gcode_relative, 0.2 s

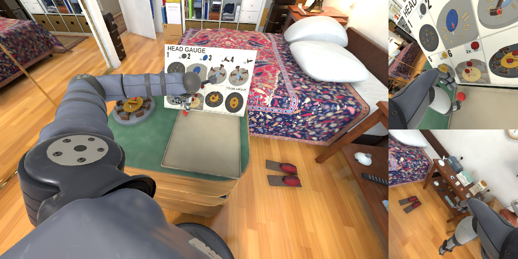R 540 -212 294, -1 0 -100, 80 -60 0, 96, tips 15 -12 123, 21 106 124, 4 106 125, -13 107 122, -28 104 102. L 503 435 66, 0 0 -100, -41 -91 0, 34, tips 15 -22 124, 24 -71 125, 6 -71 125, -10 -40 66, -21 -39 59. Base. Camera 110 49 554, 49 41 -77, 64 -77 0

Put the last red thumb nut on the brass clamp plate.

T2 G91 G1 X-0.3 Y-0.7 Z-4.1 A0.0 B0.0 C0.0 S33.7
